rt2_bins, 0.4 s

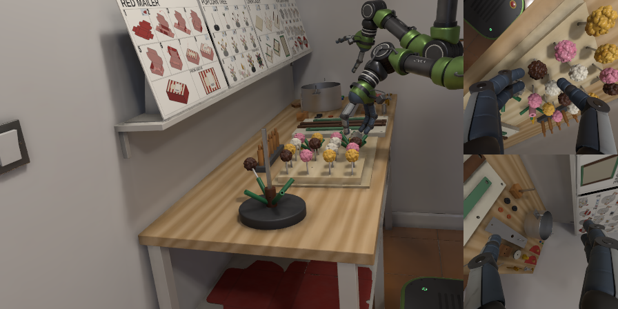R 457 -506 308, 68 -52 -52, 41 -31 86, 126, tips 0 -75 146, 12 74 147, -12 74 147. L 359 116 137, 20 2 -98, 66 74 15, 51, tips 0 35 146, 12 -33 146, -12 -33 146. Base. Camera 191 1496 507, 38 -88 -29, -92 -36 -12

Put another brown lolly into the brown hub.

0 128 128 128 128 128 128 0 128 128 128 128 128 128 128 128 128 128 128 126 128 128 128 151 128 128 128 128 128 128 128 128 128 128 128 128
